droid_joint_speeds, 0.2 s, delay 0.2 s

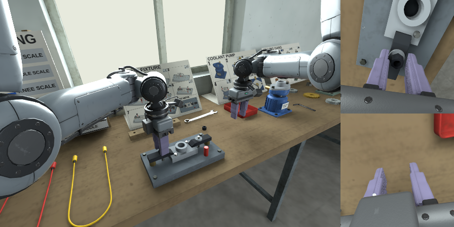R joints -23 -4 27 108 -53 -82 26, 251 -330 64, 1 0 -100, 1 -100 0, 40. L joints -13 13 -35 107 -73 -86 -153, 191 66 79, 0 0 -100, -99 -12 0, 28. Torso joints 639. Base. Camera -206 190 414, 82 -34 -46, -42 -91 -7

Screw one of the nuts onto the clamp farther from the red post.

[0.00, 0.00, 0.00, 0.00, 0.00, 0.00, 0.00, 0.58, -0.15, 0.11, -0.05, 0.13, 0.95, 0.01, 1.25, 0.70, 0.000, 0.000, 0.000, 0.00]
